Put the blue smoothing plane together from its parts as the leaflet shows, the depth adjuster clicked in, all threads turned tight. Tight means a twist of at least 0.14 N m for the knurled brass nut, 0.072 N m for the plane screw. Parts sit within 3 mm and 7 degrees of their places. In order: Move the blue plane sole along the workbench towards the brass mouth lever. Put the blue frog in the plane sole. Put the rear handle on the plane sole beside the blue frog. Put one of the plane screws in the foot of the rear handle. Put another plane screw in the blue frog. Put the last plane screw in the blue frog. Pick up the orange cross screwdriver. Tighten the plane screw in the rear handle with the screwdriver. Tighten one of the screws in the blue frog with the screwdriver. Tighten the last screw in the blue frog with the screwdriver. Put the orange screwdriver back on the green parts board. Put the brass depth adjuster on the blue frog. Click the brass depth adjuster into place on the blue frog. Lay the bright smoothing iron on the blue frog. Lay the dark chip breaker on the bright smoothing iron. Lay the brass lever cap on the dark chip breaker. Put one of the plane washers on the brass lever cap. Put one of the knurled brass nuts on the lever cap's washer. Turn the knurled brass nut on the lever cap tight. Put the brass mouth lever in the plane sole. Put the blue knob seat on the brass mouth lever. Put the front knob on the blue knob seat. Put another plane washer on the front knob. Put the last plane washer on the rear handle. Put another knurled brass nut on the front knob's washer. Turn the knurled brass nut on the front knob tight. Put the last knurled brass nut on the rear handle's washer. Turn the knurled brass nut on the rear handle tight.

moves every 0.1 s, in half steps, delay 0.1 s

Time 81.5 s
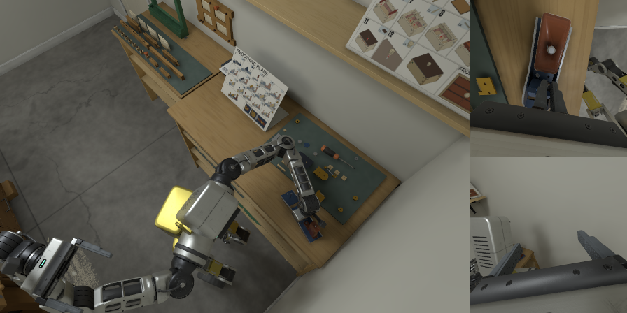C562 R412658256592524469470493405110e372710243 L558815331500600500410500456008e538766400

L500530500
L501532498
L500526500
L500518500
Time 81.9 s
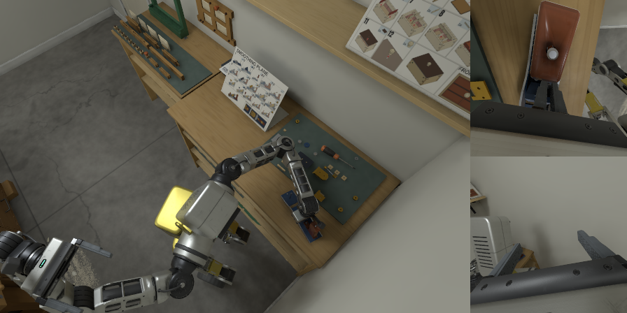C562 R412658256592524469470493405110e372710243 L558822331500600500410500456008e537768400

L500510500
L500506500
hold
hold
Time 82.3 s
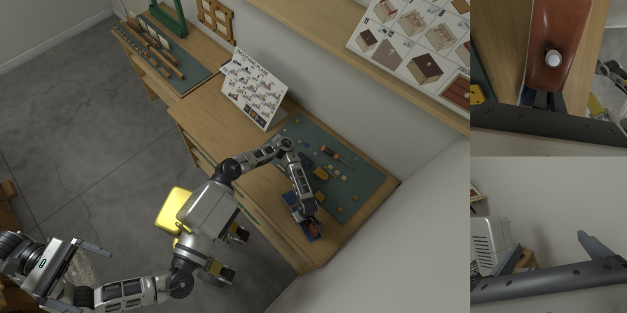C562 R412658256592524469470493405110e372710243 L558824331500600500410500456008e537769400

hold
L500502500
L500504500
L500506500
L500506500
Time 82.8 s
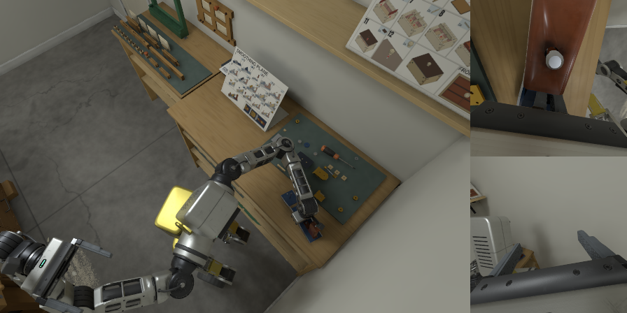C562 R412658256592524469470493405110e372710243 L558824331500600500410500456008e537769400

hold
hold
hold
L500498500500500500510
L500498500500500500509
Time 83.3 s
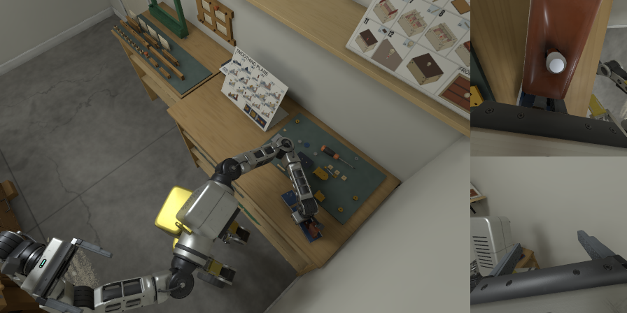C562 R412658256592524469470493405110e372710243 L558825331500600500410500456008e537769400

hold
hold
hold
hold
L500492500
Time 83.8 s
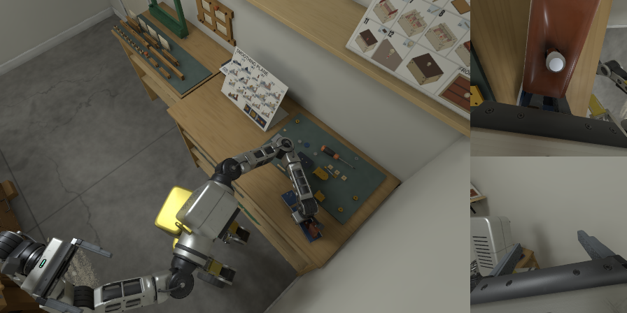C562 R412658256592524469470493405110e372710243 L558825331500600500410500456017e537769400

L500478500
L500452503
L502426504
L510422519497496497500
